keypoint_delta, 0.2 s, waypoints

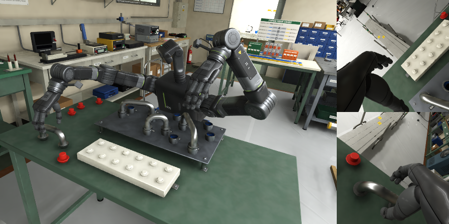R -444 472 792, 0 100 0, -40 0 -92, 64, tips 15 7 124, 24 86 125, 7 87 126, -10 41 66, -21 39 59. L 121 276 705, 0 100 0, 66 0 75, 96, tips 15 12 123, 21 -106 124, 4 -106 125, -13 -107 122, -28 -104 102. Base. Camera 1411, 4 43 90, 100 -8 0

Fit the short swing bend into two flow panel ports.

R500516500491501482507501518t500511500i500488500m500488500r500500500l500500500 L499500500 B500500500
